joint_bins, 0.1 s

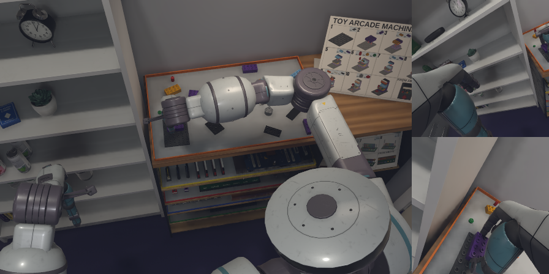R joints 132 19 -92 96 56 -93 96, 823 66 39, 3 -1 -100, 94 -34 3, 36, tips 22 20 153, 21 97 154, 8 56 78. L joints 52 92 22 120 91 -90 31, 561 473 274, 0 0 -100, -100 0 0, 119, tips 21 14 152, 30 -130 154, 6 -130 154. Torso joints 267. Camera 28 340 1183, 49 -26 -83, -47 -88 0

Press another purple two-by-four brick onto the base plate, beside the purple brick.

128 128 128 128 128 128 128 44 128 128 128 128 128 128 128 128 128 128 128 128 128 128 128 128 255 128 128 128 128 128 128 128 128 128 128
